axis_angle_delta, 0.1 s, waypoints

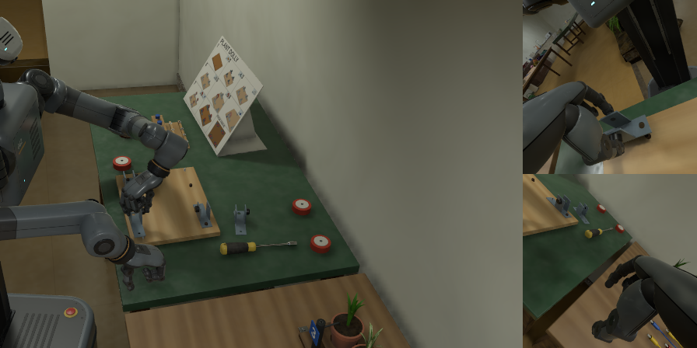R 491 -371 943, 1 0 -100, 87 49 0, 37, tips 17 9 123, 27 83 125, 6 44 75, -13 40 66. L 423 -45 884, 1 -5 -100, 85 53 -1, 21, tips 16 -19 123, 25 -68 124, 6 -45 63, -14 -43 56. Base. Camera 644 -1416 2022, 7 81 -58, 100 -2 9

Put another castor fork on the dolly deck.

right position: 0.0 0.0 0.0; gripper: 3.8; thumb: 0.0 0.0 0.0; index: 0.0 0.0 0.0; middle: 0.0 0.0 0.0; ring: 0.0 0.0 0.0
left position: 1.1 0.2 -0.4; rotation: -0.23 -0.27 -0.94 1.1; gripper: 0.6; thumb: 0.9 -4.4 -1.7; index: -0.3 4.0 -2.1; middle: 0.0 0.0 0.1; ring: 0.0 0.0 0.0
base: 0.0 0.0 0.0
